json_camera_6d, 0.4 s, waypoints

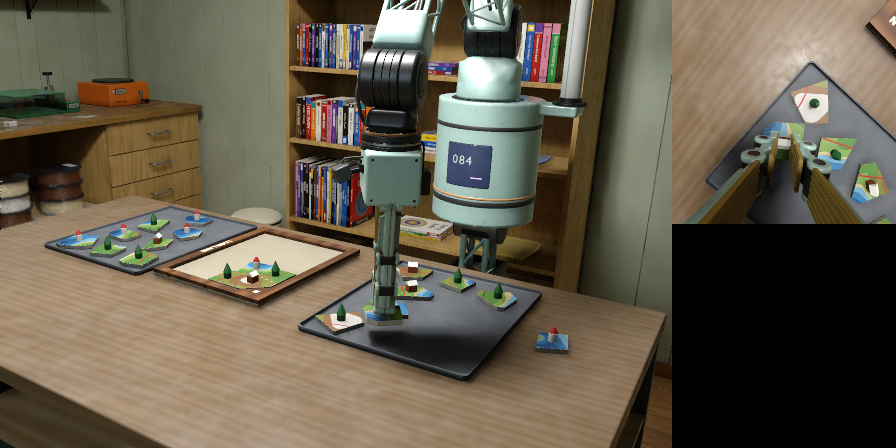R 76 115 1067, -2 96 29, -3 -29 96, 17. Camera 1298, 2 -96 -29
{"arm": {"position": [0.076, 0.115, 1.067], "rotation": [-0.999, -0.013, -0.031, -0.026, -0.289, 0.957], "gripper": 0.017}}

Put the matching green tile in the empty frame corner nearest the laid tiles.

{"arm": {"position": [-0.001, 0.077, 1.114], "rotation": [-0.856, 0.141, -0.497, -0.517, -0.259, 0.816], "gripper": 0.000}}
